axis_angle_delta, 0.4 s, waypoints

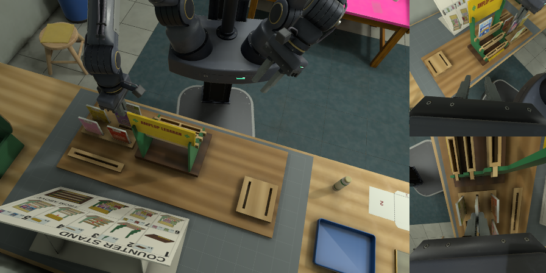R 436 -337 134, 0 0 -100, 97 -26 0, 5. L 410 71 274, 30 -47 -83, -84 -54 0, 31. Base. Camera 914 -93 874, -48 2 -88, -4 100 5

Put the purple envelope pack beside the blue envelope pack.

right position: 0.7 4.4 7.9; rotation: 0.14 0.95 -0.29 0.1; gripper: 0.0
left position: 0.0 0.0 0.0
base: 0.0 0.0 0.0
